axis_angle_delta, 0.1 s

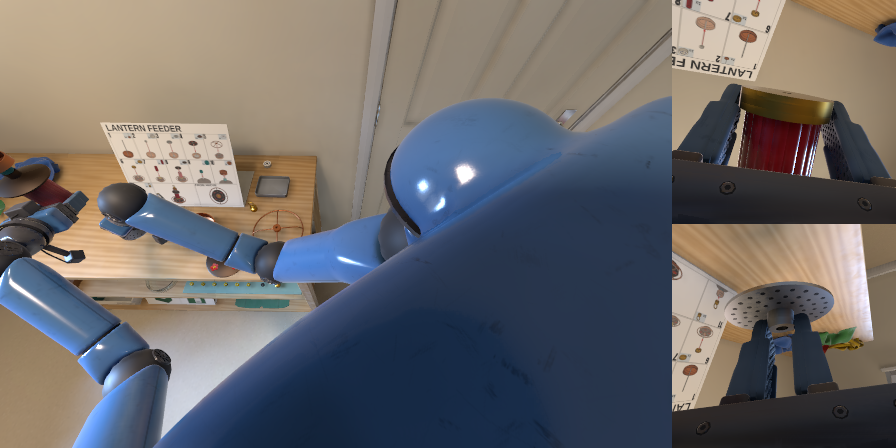R 698 108 1061, 62 28 -73, -42 91 0, 18. L 800 174 1128, 86 -36 -38, 38 92 0, 65. Base. Camera 77 -48 1584, 34 -37 -86, -73 -68 0

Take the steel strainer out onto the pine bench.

right position: 0.2 1.4 -5.0; rotation: 0.07 -0.06 1.00 2.5; gripper: 1.3
left position: -0.1 0.0 0.1; rotation: -0.15 -0.98 -0.10 0.1; gripper: 5.4
base: 0.0 0.0 0.0
